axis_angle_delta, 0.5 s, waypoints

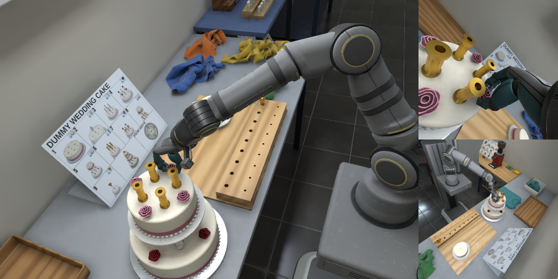R 564 141 272, 1 0 -100, 100 5 1, 24, tips 13 21 105, 20 57 105, 5 58 105. Base. Camera 183 552 902, 37 -60 -71, -90 -42 -11

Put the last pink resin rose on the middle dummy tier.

position: 0.0 0.0 0.2; gripper: 3.0; thumb: 0.0 -0.4 0.0; index: 0.0 0.4 0.0; middle: 0.0 0.3 0.0
base: 0.0 0.0 0.0
